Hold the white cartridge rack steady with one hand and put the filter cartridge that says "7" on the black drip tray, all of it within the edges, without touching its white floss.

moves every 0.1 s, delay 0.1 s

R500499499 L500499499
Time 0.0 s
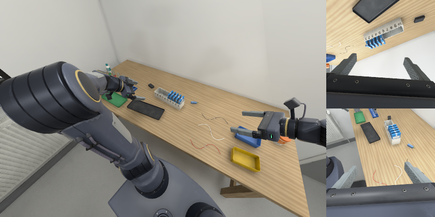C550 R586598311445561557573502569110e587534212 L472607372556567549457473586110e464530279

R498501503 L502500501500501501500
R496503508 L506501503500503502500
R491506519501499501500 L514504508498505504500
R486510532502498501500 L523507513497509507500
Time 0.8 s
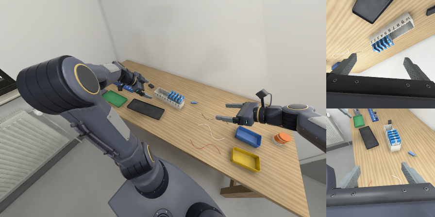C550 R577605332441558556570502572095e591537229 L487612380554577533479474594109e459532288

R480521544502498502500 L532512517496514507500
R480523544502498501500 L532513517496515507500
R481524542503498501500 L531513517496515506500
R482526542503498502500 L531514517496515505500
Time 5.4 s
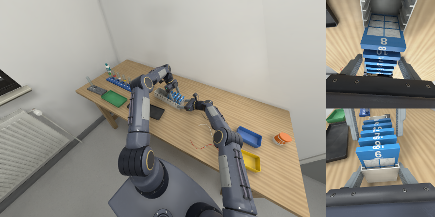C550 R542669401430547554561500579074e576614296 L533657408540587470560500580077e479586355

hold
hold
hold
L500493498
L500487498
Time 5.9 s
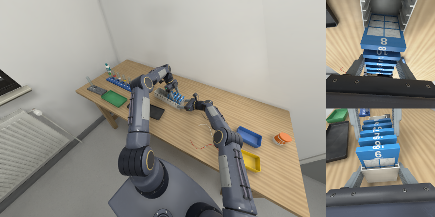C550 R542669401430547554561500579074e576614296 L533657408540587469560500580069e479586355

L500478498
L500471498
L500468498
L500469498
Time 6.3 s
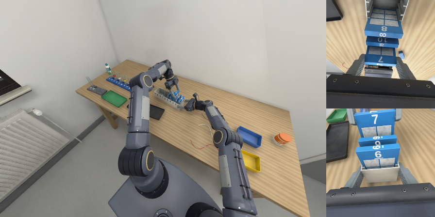C550 R542669401430547554561500579074e576614296 L533647408540587470560500580069e479582354

L500476498
L500483498
L500491499
hold
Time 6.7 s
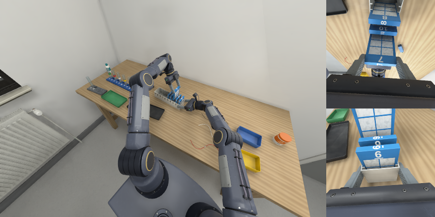C550 R542669401430547554561500579074e576614296 L533638408540587470560500580069e480579353

hold
R500499498 L500499498
hold
L500498498
L499493497
L498485496501500501500
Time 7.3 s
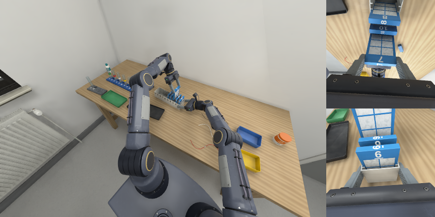C550 R542669401430547554561500579074e576614296 L533638408540587470560500580069e480579353

L495474493502500503500
L490466490503499505500
L482475489505498510500
L475489488507498514500
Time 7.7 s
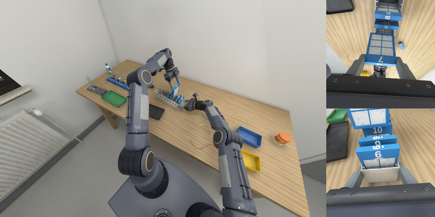C550 R542669401430547554561500579074e576614296 L530628406536589472560501580069e479572349

L472502489508498516500
L471508490509498517500
L473511491509498517500
L473511491509498516500
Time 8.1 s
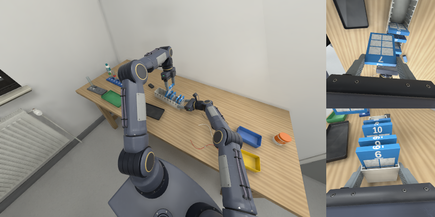C550 R542669401430547554561500579074e576614296 L519628402516597484557504582069e476559340

L472511491509498516500e496486486
L471510491509498516500
L472510491509497516500
L473511491510497516500
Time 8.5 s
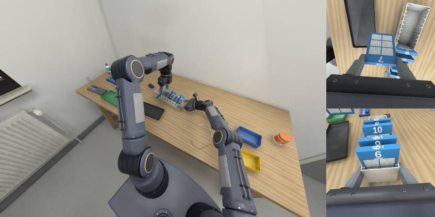C550 R542669401430547554561500579074e576614296 L506633398492600498553506585069e475552334

L473513491510498516500
L473514491510498516500
L472516490510498516500
L472519490510498515500
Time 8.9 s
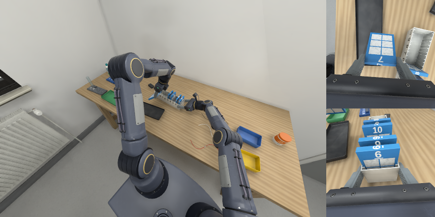C550 R542669401430547554561500579074e576614296 L495639395469594511548505588069e476548329

L472524490510498515500
L472531490511498515500
L476534491510498513500
L481533493508499511500e518517518
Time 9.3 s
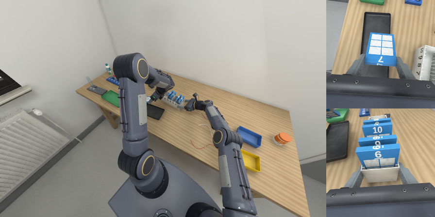C550 R542669401430547554561500579074e576614296 L482650392448582524545502590069e481548329

L488525495505499507500
L493517496502499504500
L497507497
L499501498501500500500
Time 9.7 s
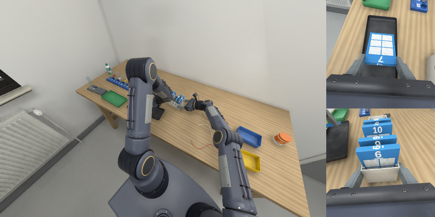C550 R542669401430547554561500579074e576614296 L476662390439573529543500590069e487554335

hold
hold
L500504499
L500510499
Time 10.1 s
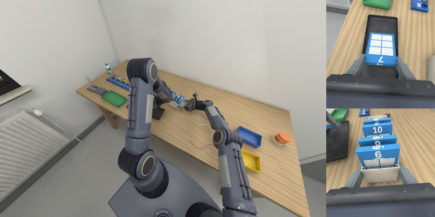C550 R542669401430547554561500579074e576614296 L476662390439573530543499590069e487554336

L500515499
L500516499
L501516499
L503514498
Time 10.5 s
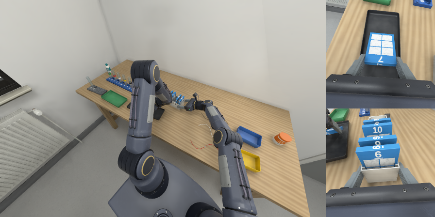C550 R542669401430547554561500579074e576614296 L476669390439573529543500590069e490558339

L503512498
L503511498
L502507498499501499500
hold
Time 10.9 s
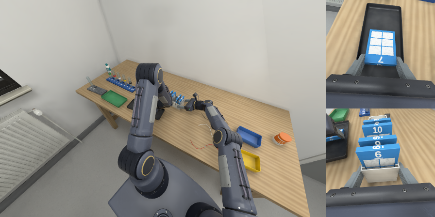C550 R542669401430547554561500579074e576614296 L477674389438572530543500590069e493562342

hold
hold
R500499499501500500515 L501500498500500499510
hold
hold
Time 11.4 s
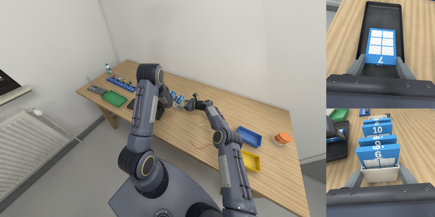C550 R542669401430547554561500579074e576614296 L477675389438572530543500590069e493562342

R500499498
L500499499
hold
R502496498 L501496499
